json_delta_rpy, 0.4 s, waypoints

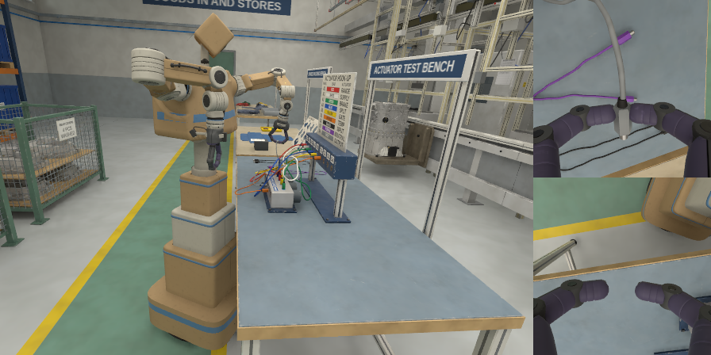R 298 -362 240, -1 0 -100, -29 96 0, 22, tips 0 -20 130, 0 19 131. L 244 405 193, -19 6 -98, -96 -24 17, 9, tips 0 13 129, 0 -13 130. Base. Camera 842 -1214 550, -35 88 -32, 92 39 5

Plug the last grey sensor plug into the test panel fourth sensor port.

{"right": {"position": {"x": 0.4, "y": -0.4, "z": 0.3}, "rotation": {"roll": 0.1, "pitch": 0.1, "yaw": -0.1}, "thumb": {"thumb_x": 0.0, "thumb_y": -0.2, "thumb_z": -0.1}, "index": {"index_x": 0.0, "index_y": -0.1, "index_z": 0.0}}, "left": {"position": {"x": 2.0, "y": -111.2, "z": 22.1}, "rotation": {"roll": -7.2, "pitch": -2.3, "yaw": -32.0}, "grip": 0.00, "thumb": {"thumb_x": 0.0, "thumb_y": -13.3, "thumb_z": -9.3}, "index": {"index_x": 0.0, "index_y": 20.5, "index_z": -11.8}}, "base": {"forward": 0.2, "left": 0.7, "turn_left": 0.0}}
